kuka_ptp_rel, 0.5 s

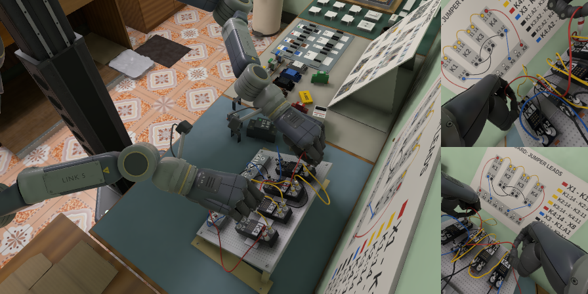R joints 43 55 -87 92 9 -36 56, 627 -82 180, 49 23 -84, 82 21 54, 0, tips 18 39 107, 19 50 108, 7 45 62, -10 43 56, -22 42 51. L joints 35 59 -89 78 -1 -36 59, 678 105 139, 53 0 -85, -81 28 -51, 0, tips 18 -40 103, 20 -51 106, 6 -45 63, -10 -43 56, -22 -42 51. Torso joints 613. Base. Camera 746 -315 734, -37 46 -80, 82 58 -5

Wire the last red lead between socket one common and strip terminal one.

R: PTP_REL {A1 -0.05, A2 -0.18, A3 0.07, A4 -0.11, A5 -0.31, A6 0.16, A7 0.04}
L: PTP_REL {A1 -0.45, A2 -0.44, A3 0.30, A4 -1.30, A5 -0.50, A6 0.92, A7 0.11}
L: GRIP(0.1)
